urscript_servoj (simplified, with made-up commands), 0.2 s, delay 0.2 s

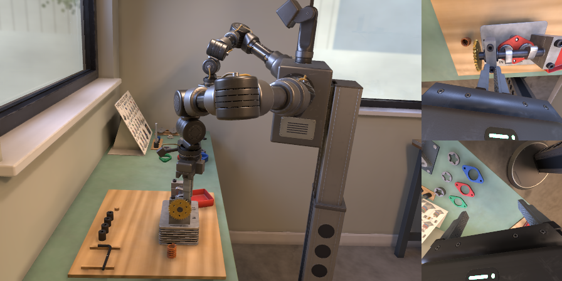R joints 120 32 -113 124 -71 18 -67, 446 -218 1146, 0 0 -100, -92 39 0, 110. L joints 117 72 -127 130 -76 -1 -36, 352 445 1034, 0 0 -100, -1 -100 0, 12. Torso joints 847. Base. Camera 88 1431 1533, 19 -93 -30, -97 -22 6
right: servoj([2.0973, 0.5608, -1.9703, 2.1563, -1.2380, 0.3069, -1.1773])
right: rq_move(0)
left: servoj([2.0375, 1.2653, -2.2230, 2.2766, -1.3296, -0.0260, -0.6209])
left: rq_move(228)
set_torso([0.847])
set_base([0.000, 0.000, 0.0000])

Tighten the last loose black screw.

right: servoj([2.0932, 0.5600, -1.9718, 2.1558, -1.2366, 0.3025, -1.1772])
left: servoj([2.0160, 1.2681, -2.2042, 2.2748, -1.3326, -0.0337, -1.6591])
left: rq_move(255)
set_torso([0.849])
set_base([0.000, 0.000, -0.0003])
